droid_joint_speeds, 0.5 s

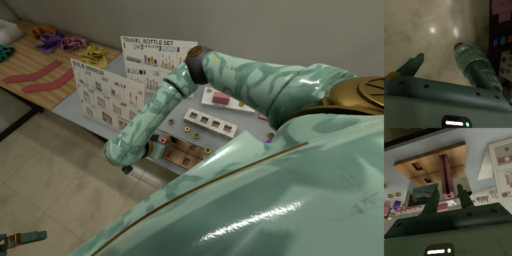R joints 78 5 -110 107 110 -132 35, 336 -62 161, 25 -43 -87, 87 49 0, 44. L joints -38 81 18 131 96 -91 66, 271 398 187, 0 -1 -100, 0 -100 1, 110. Torso joints 438. Base. Head -35 60. Camera 91 -38 658, 41 -29 -87, -57 -82 0

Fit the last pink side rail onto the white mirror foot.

[-0.08, 0.05, 0.00, -0.04, -0.13, 0.03, -0.08, 0.60, 0.00, 0.00, 0.00, 0.00, 0.00, 0.00, 0.00, 0.00, 0.000, 0.000, 0.000, 0.000, 0.00, 0.00]
